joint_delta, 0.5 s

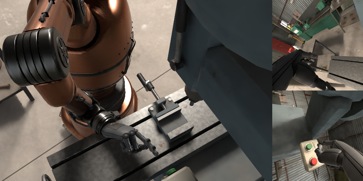R joints 73 36 2 140 -39 -107 -43, 291 -529 1168, 54 -74 -40, 61 2 79, 0, tips 27 66 79, 24 92 102, 5 34 54, -8 31 49. L joints -42 47 -17 69 -31 45 44, 593 -78 1310, 0 0 -100, -100 0 0, 81, tips 13 10 103, 18 -89 104, 3 -89 105, -11 -90 102. Torso joints 317. Camera 309 -730 1873, -6 49 -87, 99 13 0

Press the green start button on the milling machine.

R479527517432535541513500t500500500i500499500m500500500r500500500 L500499500502500499500500
